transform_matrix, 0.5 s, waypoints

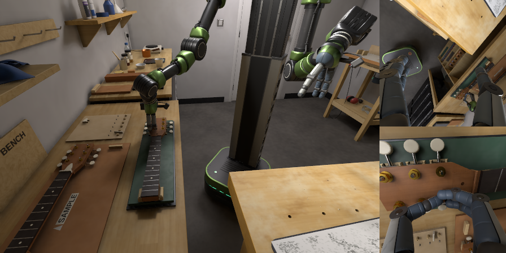R 643 -247 50, 11 9 -99, 74 66 14, 0, tips 0 -8 128, 12 0 127, -12 12 132. L 441 324 298, 27 -9 -96, 91 -31 29, 126, tips 0 75 145, 12 -74 147, -12 -74 147. Base. Camera 1137 335 557, -67 -49 -56, -58 81 -2
right matrix: -0.664 0.740 0.111 0.643 0.748 0.657 0.091 -0.247 -0.006 0.143 -0.990 0.050; gripper: 0.000; thumb: 0.000 -0.008 0.128; index: 0.012 0.000 0.127; middle: -0.012 0.012 0.132
left matrix: 0.320 0.907 0.273 0.441 0.947 -0.305 -0.095 0.324 -0.003 0.289 -0.957 0.298; gripper: 0.126; thumb: 0.000 0.075 0.145; index: 0.012 -0.074 0.147; middle: -0.012 -0.074 0.147
base: 0.000 0.000 0.000

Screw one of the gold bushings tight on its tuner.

right matrix: -0.243 0.961 0.133 0.644 0.970 0.240 0.039 -0.246 0.006 0.139 -0.990 0.049; thumb: 0.000 0.007 0.118; index: 0.012 -0.005 0.123; middle: -0.012 -0.007 0.120
left matrix: 0.320 0.907 0.273 0.441 0.947 -0.305 -0.094 0.324 -0.002 0.289 -0.957 0.298
base: 0.001 0.000 0.000
